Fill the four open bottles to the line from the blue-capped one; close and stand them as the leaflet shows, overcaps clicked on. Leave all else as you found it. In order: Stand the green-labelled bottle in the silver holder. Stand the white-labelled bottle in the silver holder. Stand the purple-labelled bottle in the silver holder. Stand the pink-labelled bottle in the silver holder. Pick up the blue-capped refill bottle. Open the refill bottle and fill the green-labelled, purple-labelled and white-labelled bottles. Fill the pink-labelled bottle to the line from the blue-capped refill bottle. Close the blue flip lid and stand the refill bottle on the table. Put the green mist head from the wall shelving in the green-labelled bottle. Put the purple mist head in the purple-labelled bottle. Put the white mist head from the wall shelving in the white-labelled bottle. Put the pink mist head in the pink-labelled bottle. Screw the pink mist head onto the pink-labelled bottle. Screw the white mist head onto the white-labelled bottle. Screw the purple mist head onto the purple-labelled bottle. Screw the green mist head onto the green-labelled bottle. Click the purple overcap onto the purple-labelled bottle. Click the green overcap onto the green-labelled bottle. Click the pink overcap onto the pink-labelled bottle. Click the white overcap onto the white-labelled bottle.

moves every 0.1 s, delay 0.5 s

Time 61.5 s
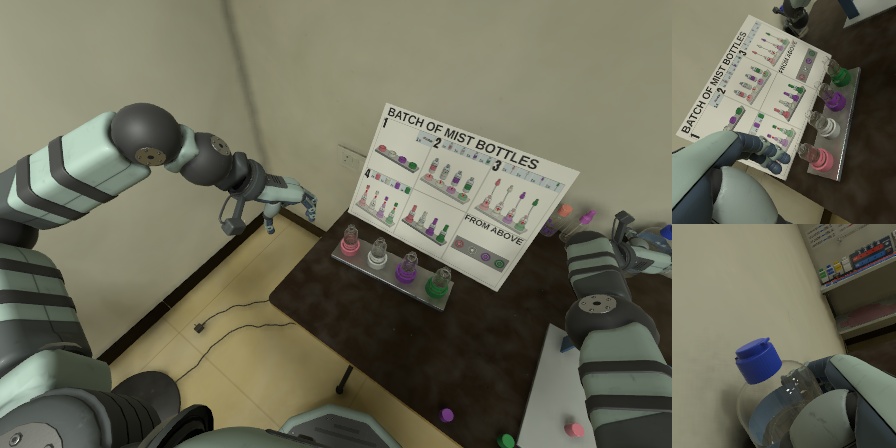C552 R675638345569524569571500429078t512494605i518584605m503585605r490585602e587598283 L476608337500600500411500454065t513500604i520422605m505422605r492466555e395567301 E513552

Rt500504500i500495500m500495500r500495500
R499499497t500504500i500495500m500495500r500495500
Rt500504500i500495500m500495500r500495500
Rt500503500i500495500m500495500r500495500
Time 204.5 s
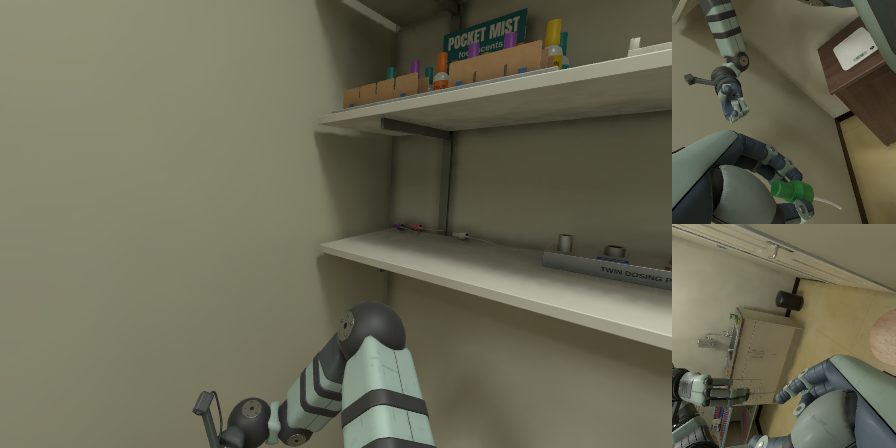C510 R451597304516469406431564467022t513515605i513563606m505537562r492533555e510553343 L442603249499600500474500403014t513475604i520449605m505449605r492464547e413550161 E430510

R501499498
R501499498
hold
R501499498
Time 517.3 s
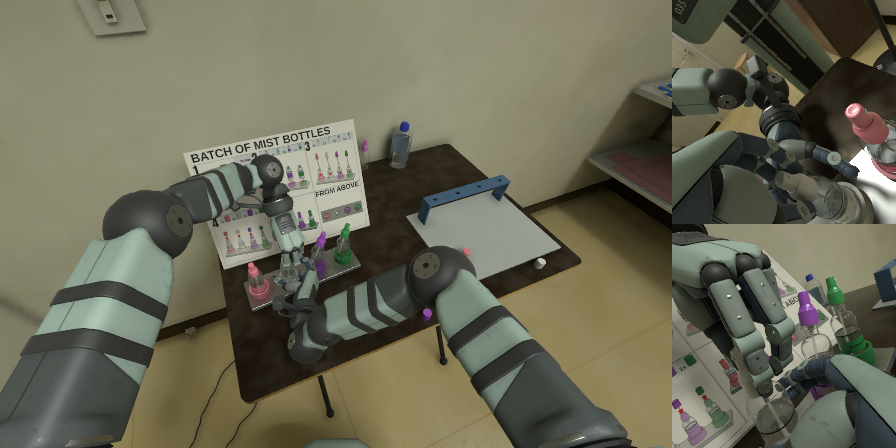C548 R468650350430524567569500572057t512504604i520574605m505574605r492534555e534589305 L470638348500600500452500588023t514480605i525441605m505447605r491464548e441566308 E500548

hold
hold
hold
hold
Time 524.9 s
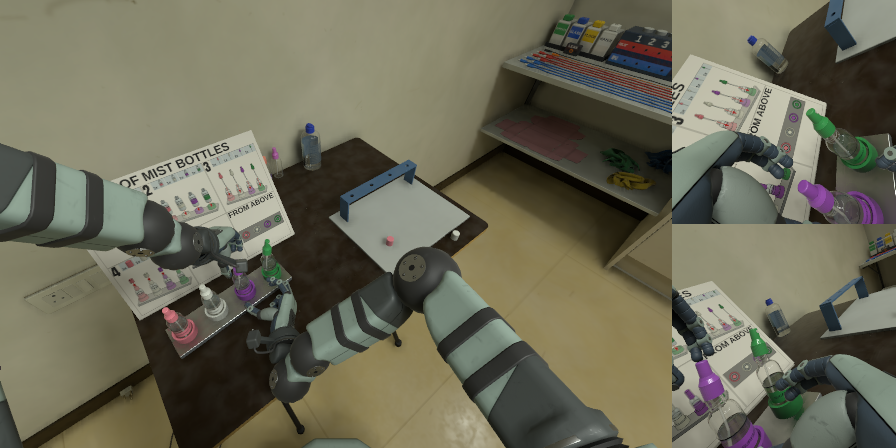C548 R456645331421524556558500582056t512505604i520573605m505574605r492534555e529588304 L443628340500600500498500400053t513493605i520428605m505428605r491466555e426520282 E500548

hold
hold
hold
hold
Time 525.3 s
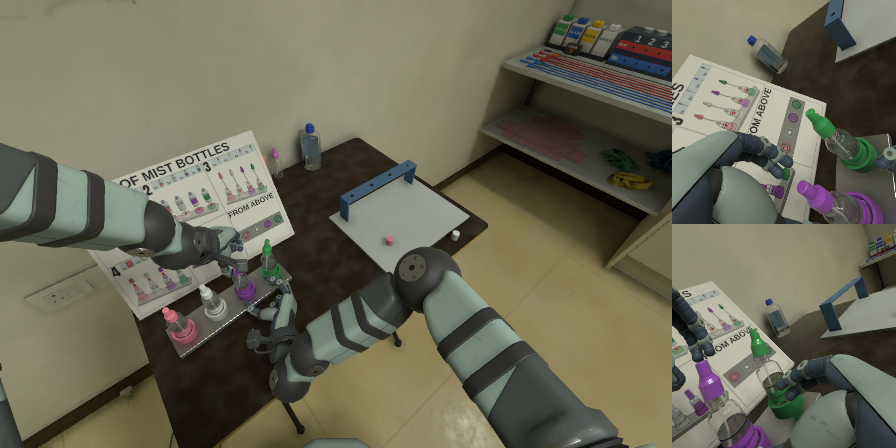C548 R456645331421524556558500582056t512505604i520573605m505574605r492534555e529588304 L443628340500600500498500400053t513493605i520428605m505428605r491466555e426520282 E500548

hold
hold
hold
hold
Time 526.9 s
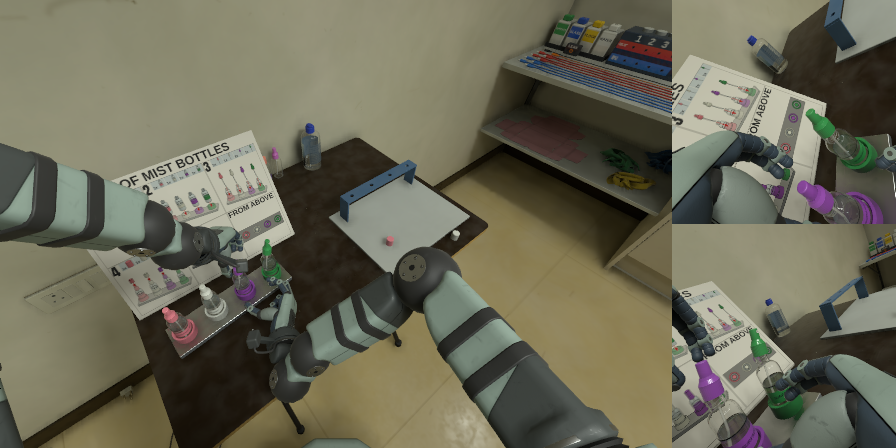C548 R456645331421524556558500582056t512505604i520573605m505574605r492534555e529588304 L443628340500600500498500400053t513493605i520428605m505428605r491466555e426520282 E500548

hold
hold
hold
hold
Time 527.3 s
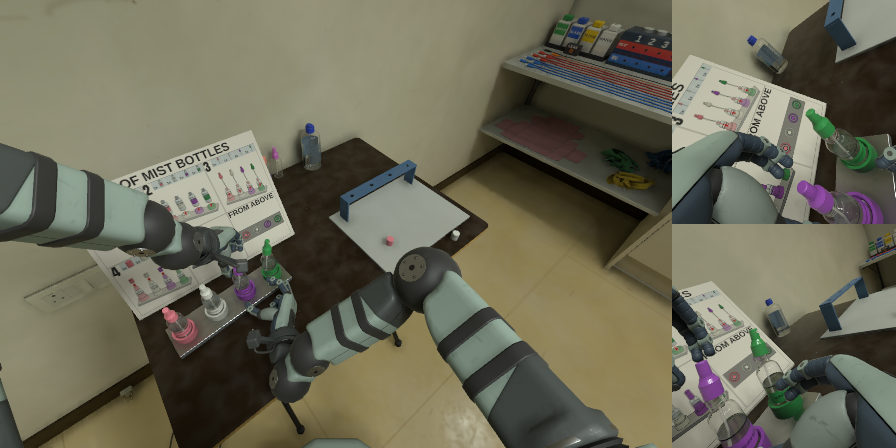C548 R456645331421524556558500582056t512505604i520573605m505574605r492534555e529588304 L443628340500600500498500400053t513493605i520428605m505428605r491466555e426520282 E500548

hold
hold
hold
hold
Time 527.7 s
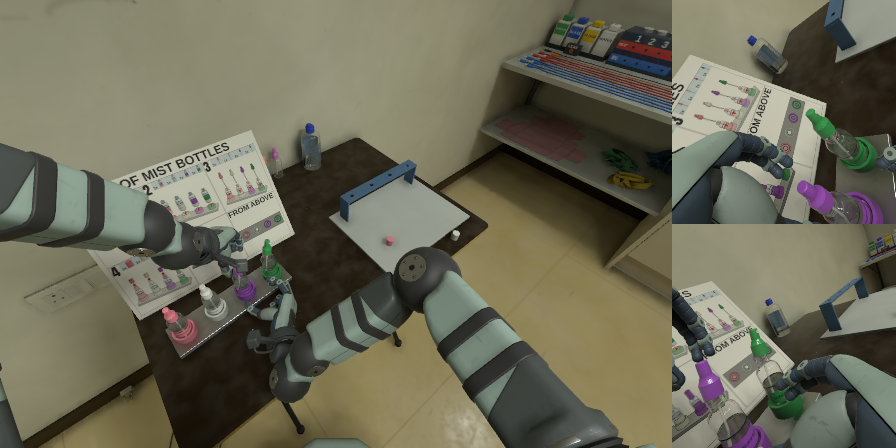C548 R456645331421524556558500582056t512505604i520573605m505574605r492534555e529588304 L443628340500600500498500400053t513493605i520428605m505428605r491466555e426520282 E500548

hold
hold
hold
hold
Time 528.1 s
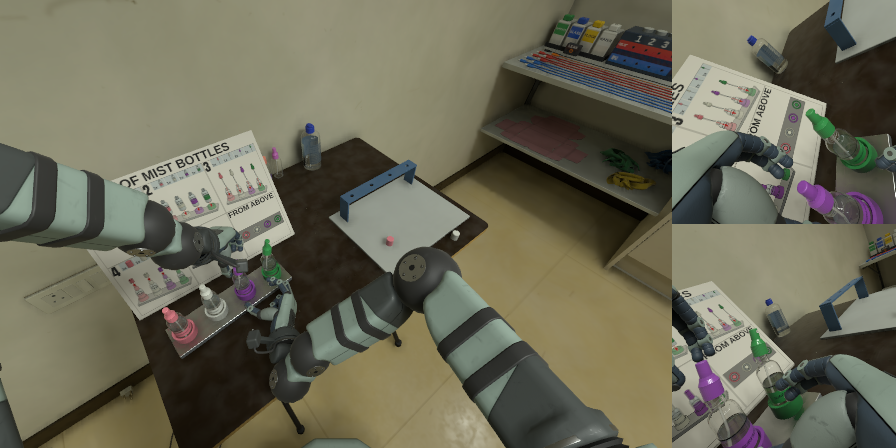C548 R456645331421524556558500582056t512505604i520573605m505574605r492534555e529588304 L443628340500600500498500400053t513493605i520428605m505428605r491466555e426520282 E500548

hold
hold
hold
hold
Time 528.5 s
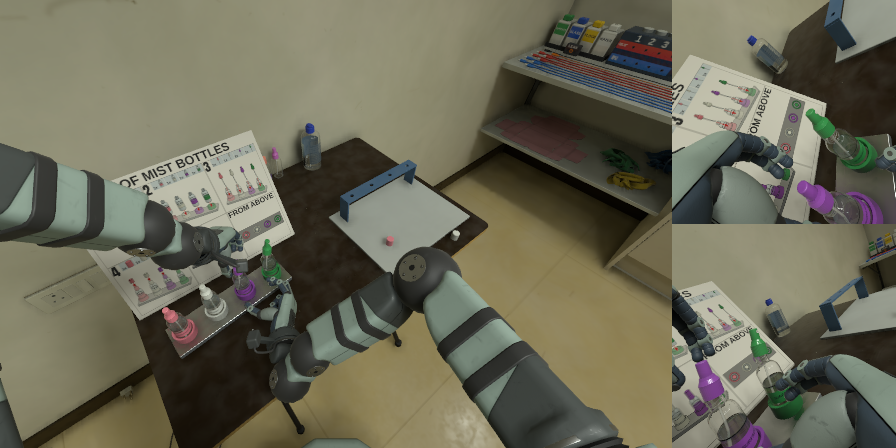C548 R456645331421524556558500582056t512505604i520573605m505574605r492534555e529588304 L443628340500600500498500400053t513493605i520428605m505428605r491466555e426520282 E500548

hold
hold
hold
hold
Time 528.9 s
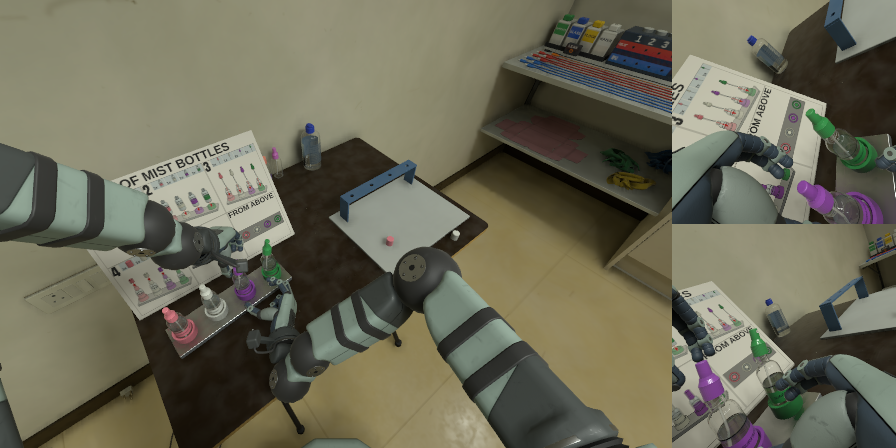C548 R456645331421524556558500582056t512505604i520573605m505574605r492534555e529588304 L443628340500600500498500400053t513493605i520428605m505428605r491466555e426520282 E500548

hold
hold
hold
hold
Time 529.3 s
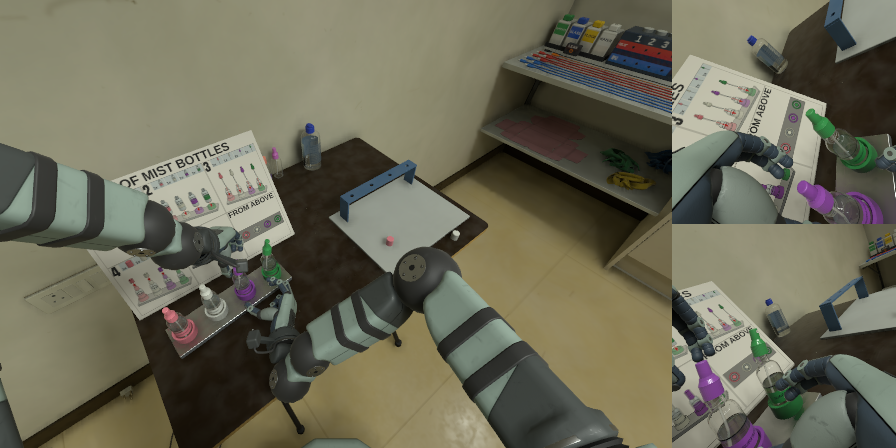C548 R456645331421524556558500582056t512505604i520573605m505574605r492534555e529588304 L443628340500600500498500400053t513493605i520428605m505428605r491466555e426520282 E500548

hold
hold
hold
hold
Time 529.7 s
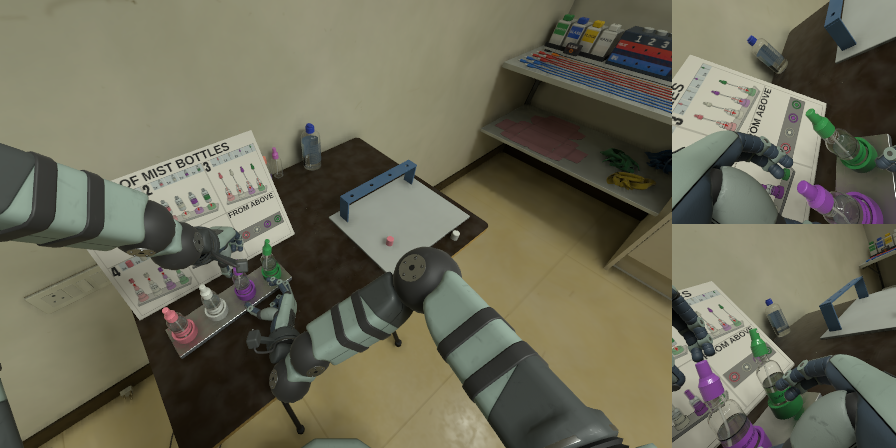C548 R456645331421524556558500582056t512505604i520573605m505574605r492534555e529588304 L443628340500600500498500400053t513493605i520428605m505428605r491466555e426520282 E500548

hold
hold
hold
hold
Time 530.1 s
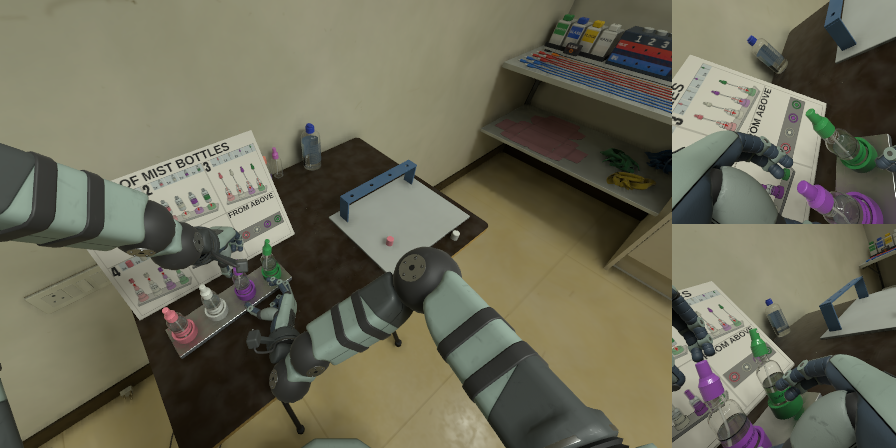C548 R456645331421524556558500582056t512505604i520573605m505574605r492534555e529588304 L443628340500600500498500400053t513493605i520428605m505428605r491466555e426520282 E500548

hold
hold
hold
hold
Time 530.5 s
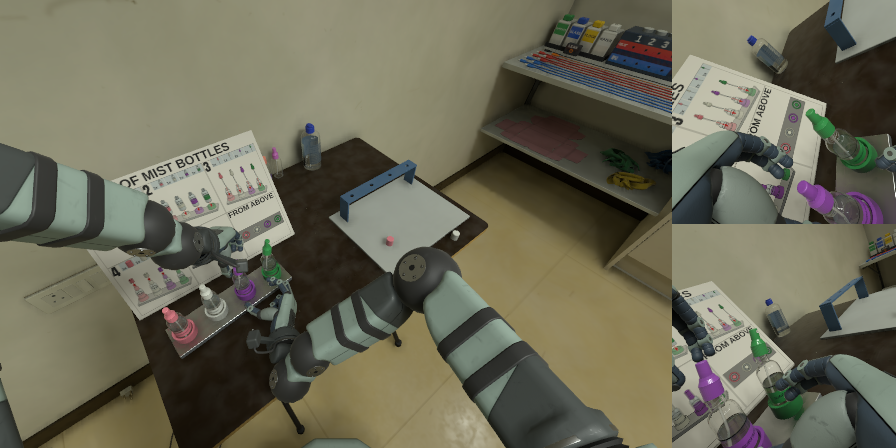C548 R456645331421524556558500582056t512505604i520573605m505574605r492534555e529588304 L443628340500600500498500400053t513493605i520428605m505428605r491466555e426520282 E500548

hold
hold
hold
hold
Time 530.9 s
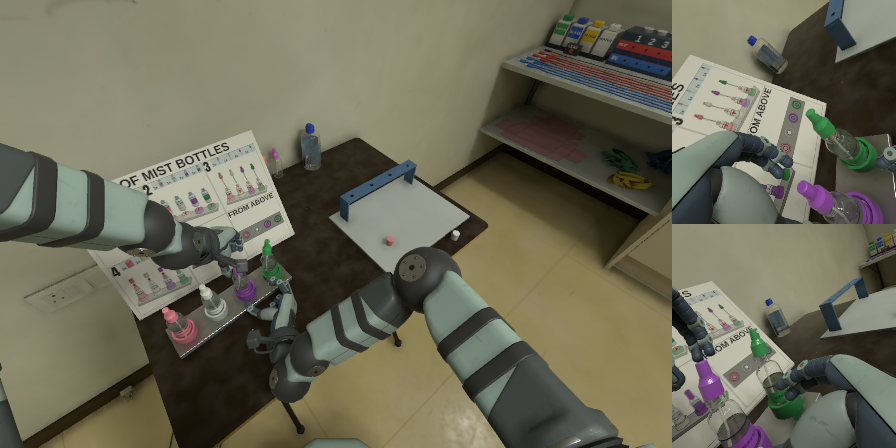C548 R456645331421524556558500582056t512505604i520573605m505574605r492534555e529588304 L443628340500600500498500400053t513493605i520428605m505428605r491466555e426520282 E500548

hold
hold
hold
hold
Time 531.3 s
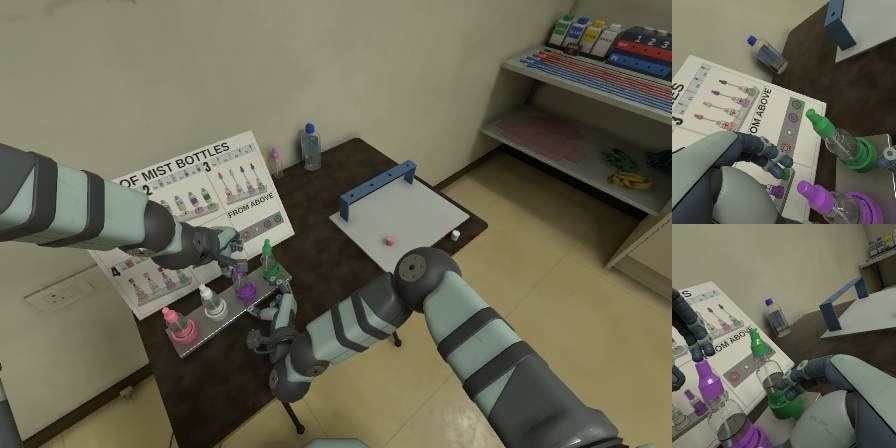C548 R456645331421524556558500582056t512505604i520573605m505574605r492534555e529588304 L443628340500600500498500400053t513493605i520428605m505428605r491466555e426520282 E500548

hold
hold
hold
hold
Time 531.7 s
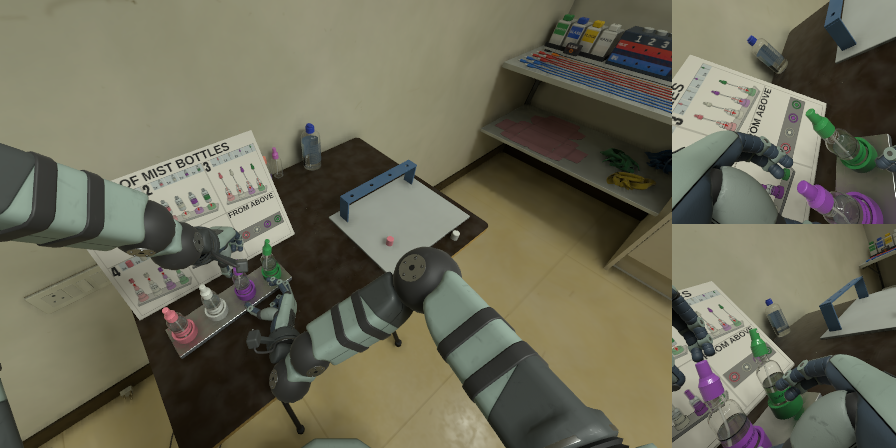C548 R456645331421524556558500582056t512505604i520573605m505574605r492534555e529588304 L443628340500600500498500400053t513493605i520428605m505428605r491466555e426520282 E500548

hold
hold
hold
hold
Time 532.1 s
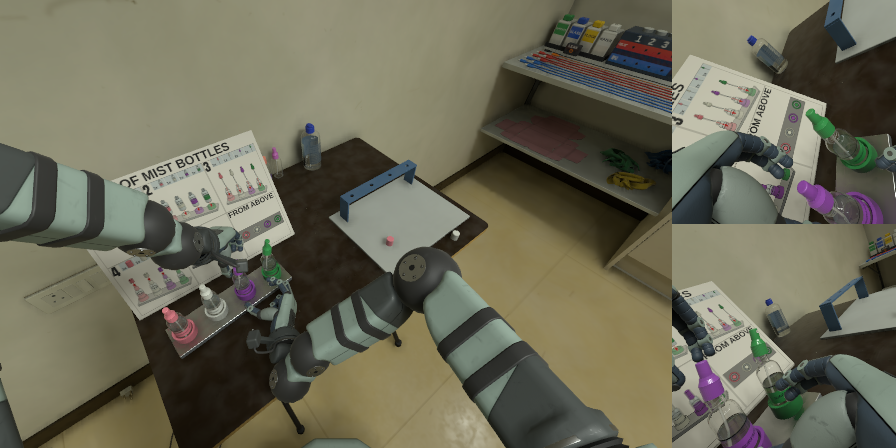C548 R456645331421524556558500582056t512505604i520573605m505574605r492534555e529588304 L443628340500600500498500400053t513493605i520428605m505428605r491466555e426520282 E500548

hold
hold
hold
hold
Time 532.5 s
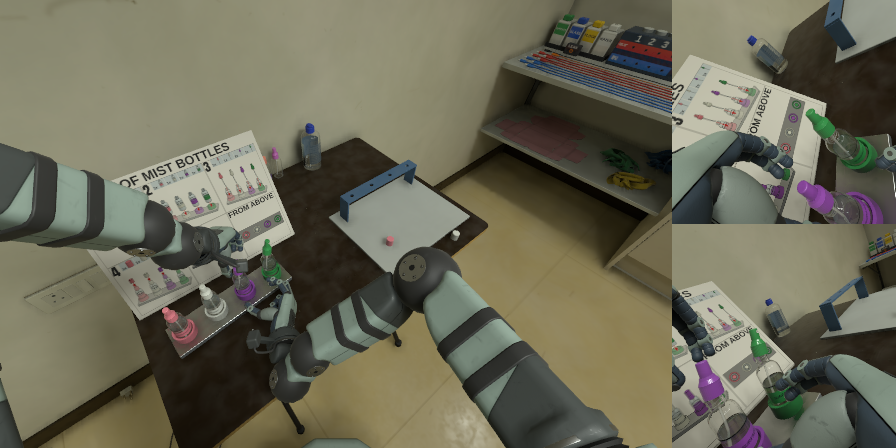C548 R456645331421524556558500582056t512505604i520573605m505574605r492534555e529588304 L443628340500600500498500400053t513493605i520428605m505428605r491466555e426520282 E500548

hold
hold
R490505508t500502500i500498500m500498500 L501505498t500498500i500502500m500502500
R479510516t500505500i500495500m500495500 L501511498t500494500i500506500m500505500
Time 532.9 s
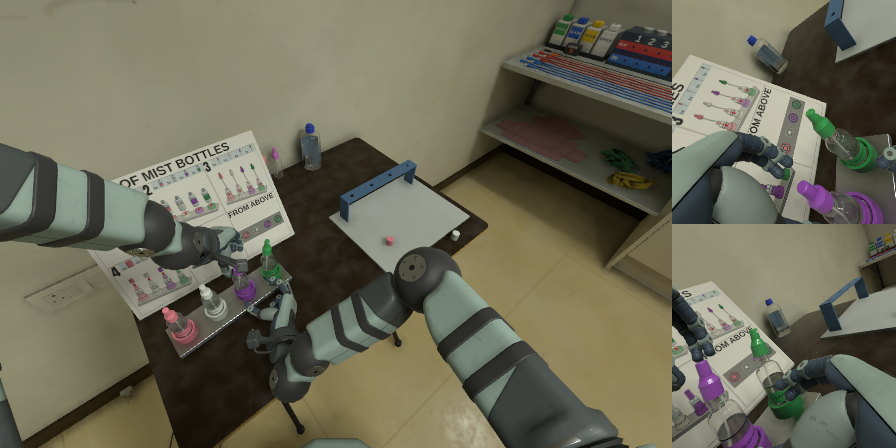C548 R456645331421524556558500582056t512505604i520573605m505574605r492534555e529588304 L443628340500600500498500400053t513493605i520428605m505428605r491466555e426520282 E500548

R477510518t500505500 L500512498t500491500i500505500m500505500
R480508516t500505500i500495500m500495500 L500511498t500496500i500505500m500505500
R485504512i500499500m500499500 L501509498t500496500i500505500m500505500
R489500508t501511499i499495499m500495499r500500498 L502508498t500501500i500501500m500501500
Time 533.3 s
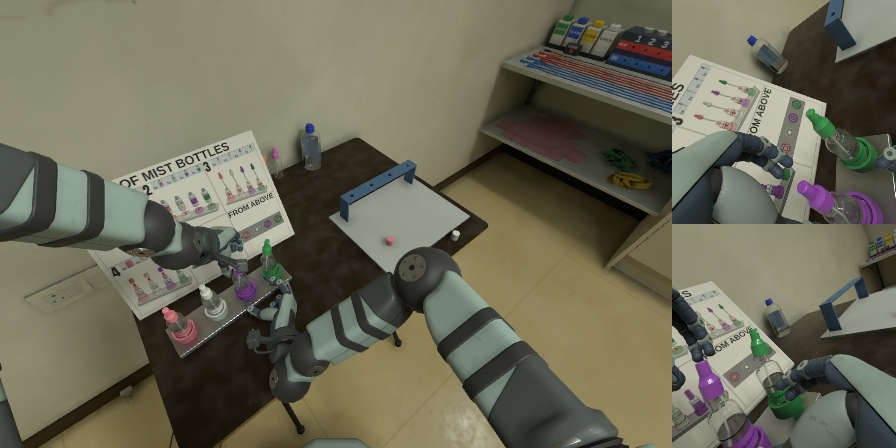C548 R456645331421524556558500582056t512505604i520573605m505574605r492534555e529588304 L443628340500600500498500400053t513493605i520428605m505428605r491466555e426520282 E500548

R495498504t500502500i500498500m500498500r499500500 L501506498t500493499i499503500m500503499r500500499
R499499501t500507500i500495500m500495500r500500499 L501505499t500499500i500502500m500502500r501500500
Rt499497500i500501500m500500501r500500501 Lt500498500
Rt500497500m500501500 Lt501489498i500506499m500506499r500500499
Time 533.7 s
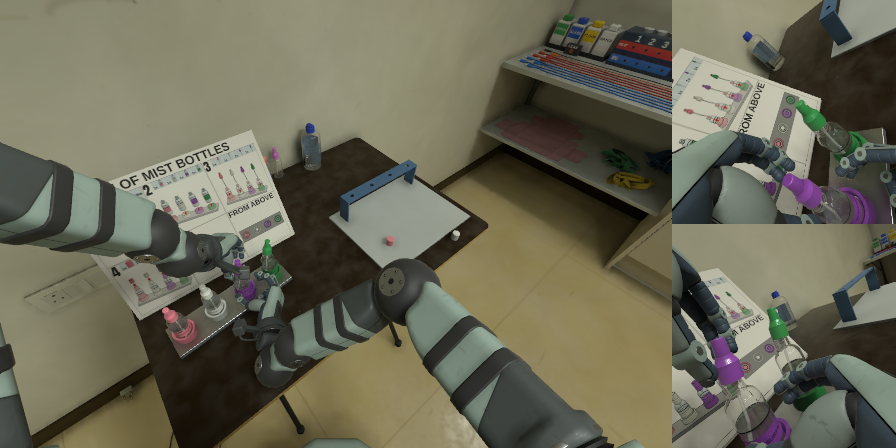C548 R446650339421524556558500582045t513510604i520568605m505568605r492534555e520592300 L443634339500600500498500400040t513487605i520434605m505434605r491466555e426523286 E500548

Rt500495500i500502500 Lt500499500i500501500m500501500r500500501
Rt500498500
hold
hold
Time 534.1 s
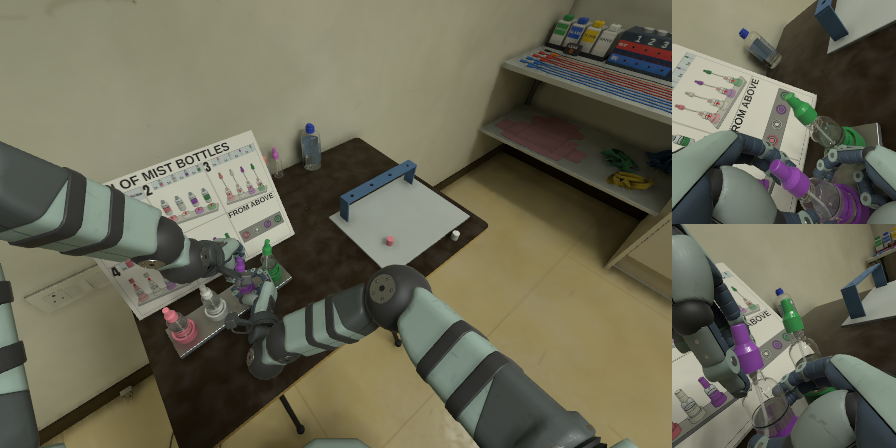C548 R443650341421524556558500582035t513516604i520564605m505564605r491534555e519592299 L443637339500600500498500400033t513483604i520438605m505437605r492466555e426525288 E500548

hold
Lt500501500
hold
L500499498
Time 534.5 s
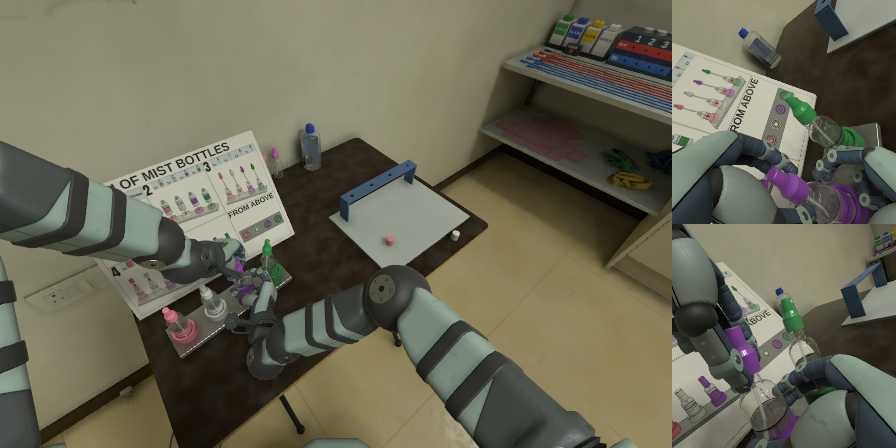C548 R443650341421524556558500582041t513512604i520566605m505566605r492534555e519592299 L443637339500600500498500400028t513480604i520440605m505440605r492466556e426525288 E500548

hold
hold
hold
hold
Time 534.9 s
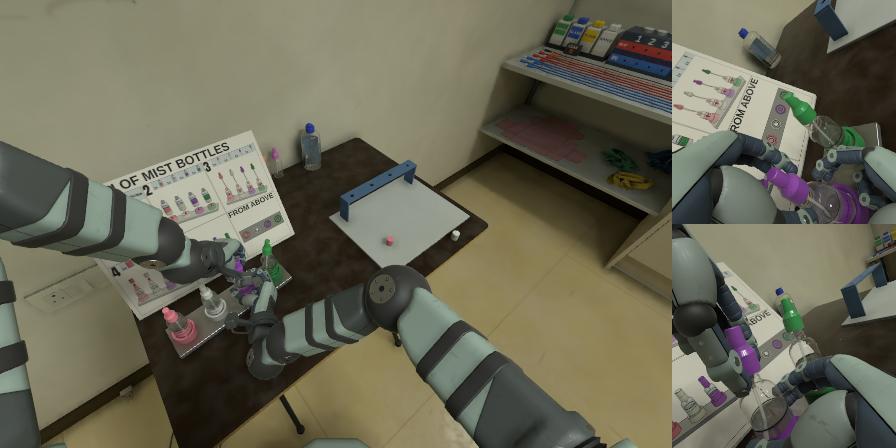C548 R443650341421524556558500582041t513512604i520566605m505566605r492534555e519592299 L443637339500600500498500400031t513483604i520439605m505439605r492466556e426525288 E500548

hold
Rt500502500i500499500m500499500 Lt500499500i500501500m500501500
Rt500505500i500495500m500495500 Lt500495500i500505500m500505500
Rt500509500i500492500m500492500 Lt500492500i500508500m500508500
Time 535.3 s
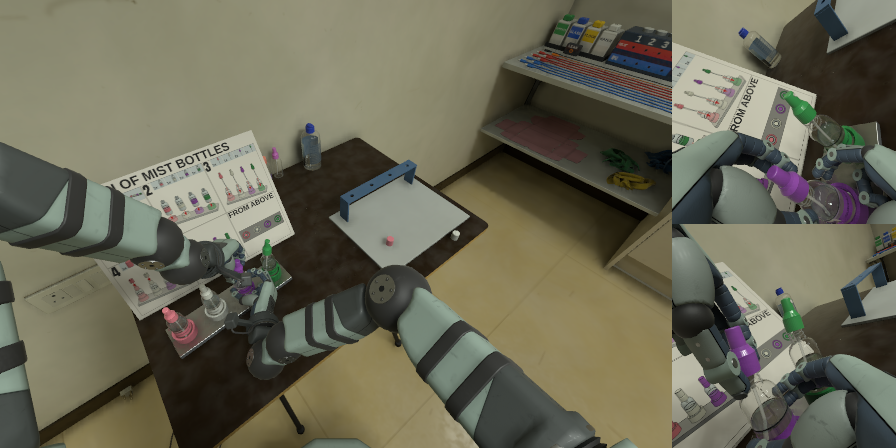C548 R443650341421524556558500582041t513512604i520566605m505566605r492534555e519592299 L443637339500600500498500400032t513483604i520439605m505439605r492466556e426525288 E500548

Rt500511500i500490500m500490500 Lt500490500i500505500m500505500
Rt500503500i500499500m500499500 Lt500496500i500506500m500505500
Rt501513497i499495499m500495498r500500498 Li500499500m500504500
Rt502524493i499489497m499489496 Lt501493497i499505498m500504498r500500499
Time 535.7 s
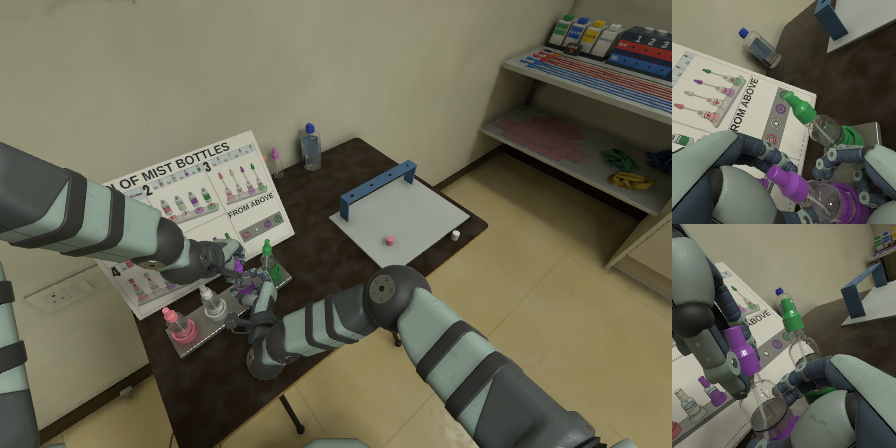C548 R443650341421524556558500582041t513513604i520566605m505566605r492534555e519592299 L443637339500600500498500400031t513483604i520439605m505439605r492466556e426525288 E500548

Rt502528490i499486496m499487495r500500497 L501499499t502483494i498509497m500507497r500500497
Rt502527491 Lt502482493i498511496m500507496
Rm500488496r500500498 Lt501485495i499510497
Rr500500498 Lr500500498
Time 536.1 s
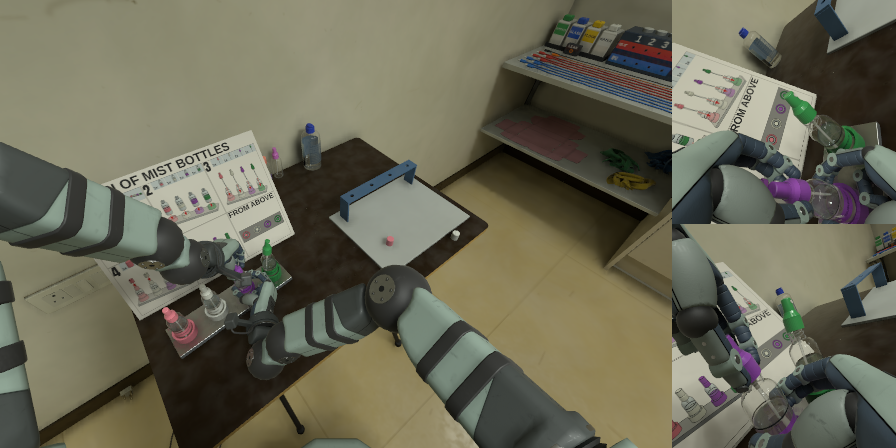C548 R443650341421524556558500582030t513517605i520559606m505559606r492534555e519592299 L443637339500600500498500400018t513475605i520445606m505445605r492466556e426525288 E500548

Rm500487496r500500498 Lr500500498
Lr500500498
Rt502527491r500500498
Lr500500498
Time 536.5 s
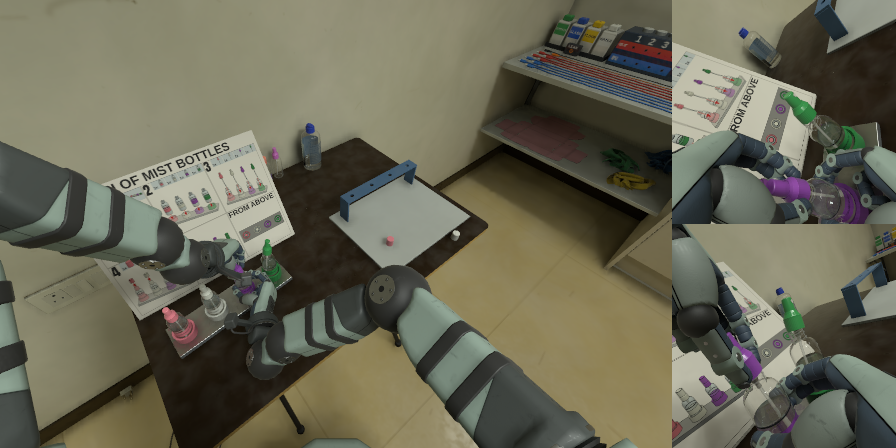C548 R443650341421524556558500582026t513520604i520558605m505559605r492534552e519592299 L443637339500600500498500400014t513473604i520446605m505447605r492466554e426525288 E500548

hold
Ri498486496m499487495r500501498
Lt502485495r500499498
L501499499500503501500
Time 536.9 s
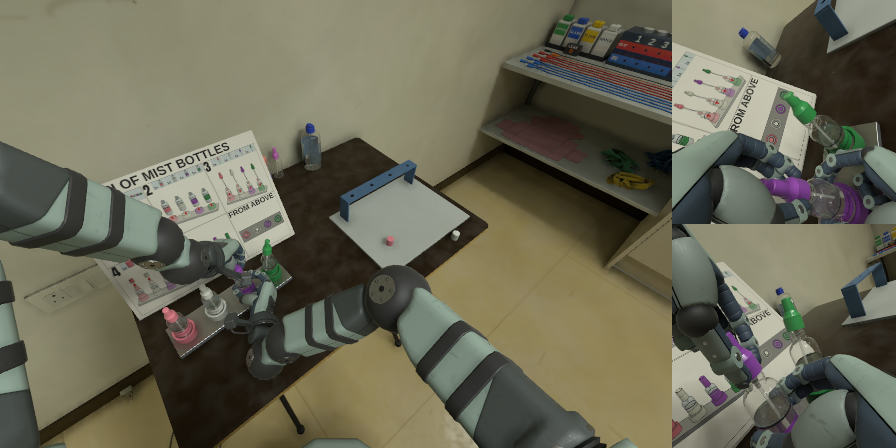C548 R443650341421524556558500582026t513519604i520558605m505558605r492534550e519592299 L443637339500600500498500400014t513474604i521446605m505447604r492466551e426525288 E500548

L500500500500520501500t502487496i498508498m499506498
Rr500501500 L499501500499538500500t501488496r500499499
L498500500500547500500t501487496
L499500500500549500500t501486495i498510497
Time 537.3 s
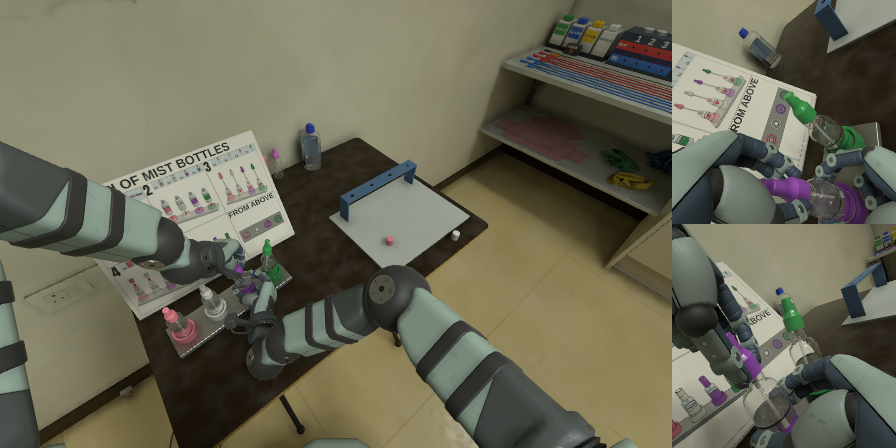C548 R443650341421524556558500582026t513519604i520558605m505558605r492534548e519592299 L443637339500600500498500400014t513474604i521446605m505447604r492466550e426525288 E500548

L501500500500549500500t501484495m500507497
L502500499500549500500i498511497
L501500499500549501500
L500500499501549501500
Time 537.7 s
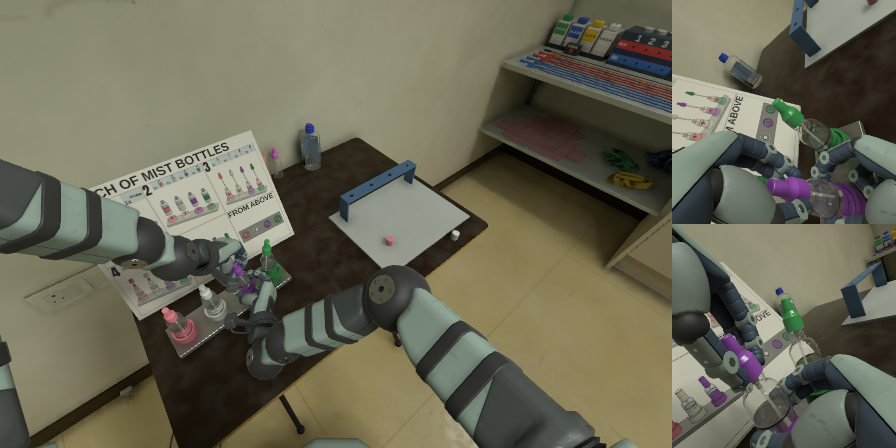C548 R443650341421524556558500582026t513519605i520558605m505558605r492535547e519592299 L443637339500600499470499405014t513474604i520446605m505447605r492465548e418527286 E500548

L501500499501550501500
L501501499500549501500
L501501499500549501500
L501501499501548501500
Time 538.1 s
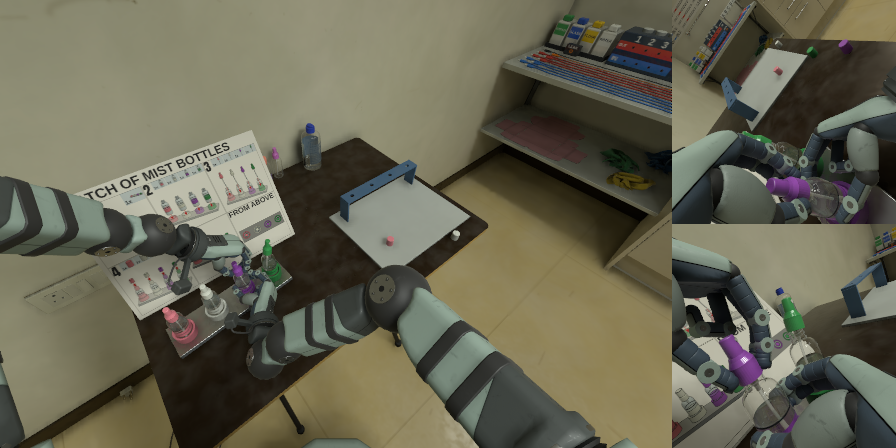C548 R443650341421524556558500582026t513519605i520558605m505558605r492536547e519592299 L443637340500600500414500449014t513473604i520446605m505447605r492464547e412533288 E500548

L501500498501548502500
L501500498501549502500
L502500498501548502500
R502499499 L501500498501548502500
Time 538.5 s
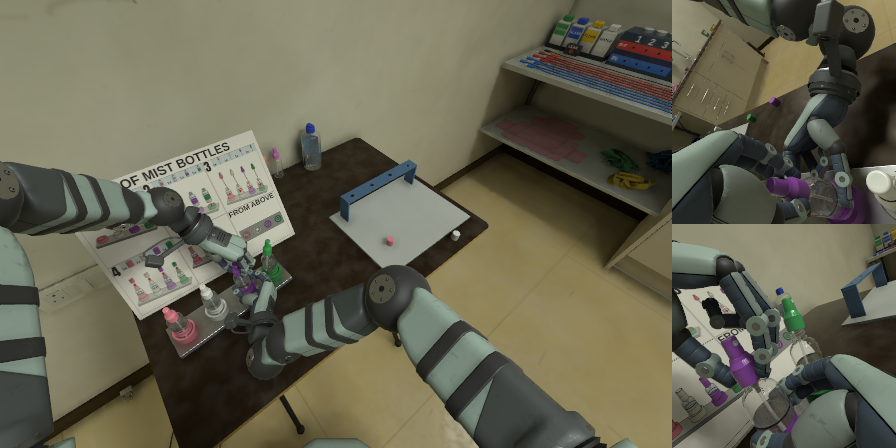C548 R443650341421524556558500582026t513519605i520558605m505558605r492536547e519592299 L443638340500600502404499529014t512473604i520446606m505447605r492464547e420544298 E500548

L501500498501549502500t502488496i499509497m501506498
L501500499502549502500t502487496
L502500499502548502500t502485495i499510496m500507497
L502500498501545501500t502486496i499509497
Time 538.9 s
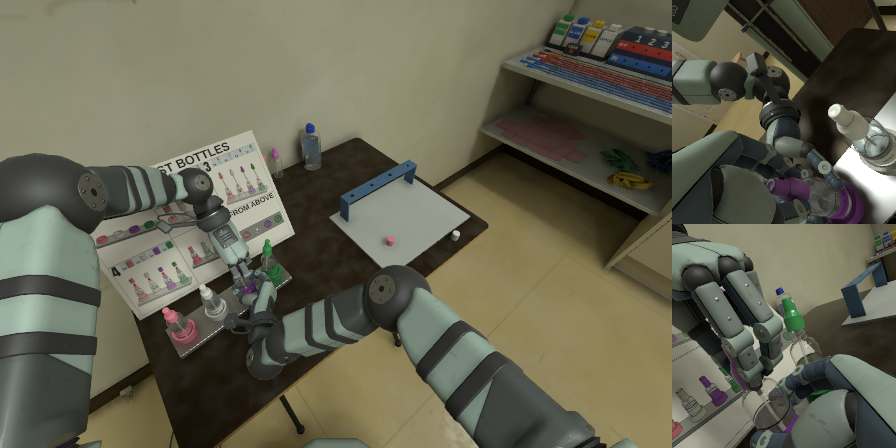C548 R443650341421524556558500582026t513519605i520558605m505558605r492536547e519592299 L443638340501600504447497585014t512473604i520446606m504447605r492464547e432551304 E500548

L501499498501528501500t502484495
L500499499
hold
Li498509497
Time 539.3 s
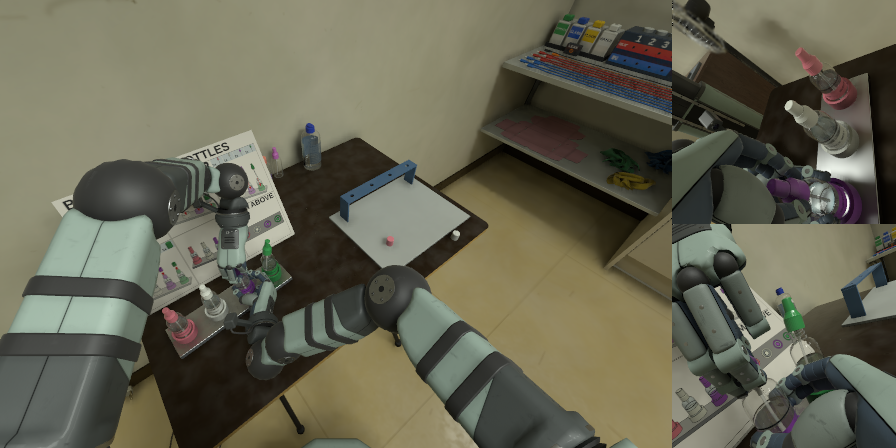C548 R443650341421524556558500581026t513519605i520558605m505558605r492536547e519592299 L443638340502600505509494599014t512474604i520447605m505447605r492464547e446553306 E500548

L500499499500500500500
hold
hold
Lt502489497i499506498m500504499
